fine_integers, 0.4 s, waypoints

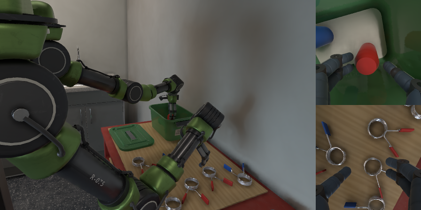R 577 71 126, 23 12 -97, 52 -86 2, 62, tips 0 -40 145, 12 39 146, -12 39 146. L 715 576 100, -1 -2 -100, 24 97 -3, 53, tips 0 36 146, 12 -35 147, -12 -35 147. Base. Camera 172 -530 598, 35 87 -33, 93 -36 3
57657,7077,12642,-29517,-8232,-3956,6221,0,-4032,14518,1152,3899,14632,-1151,3898,14632,71482,57621,10011,-3800,-31100,402,5350,0,3581,14562,1151,-3480,14659,-1152,-3478,14667,0,0,0

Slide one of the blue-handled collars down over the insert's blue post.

58140,19210,13001,-28940,-11725,-1107,6238,0,-4020,14485,1152,3934,14635,-1152,3933,14635,69393,54972,20093,-4211,-31058,391,5409,0,3568,14582,1152,-3537,14664,-1152,-3564,14671,-1,0,1
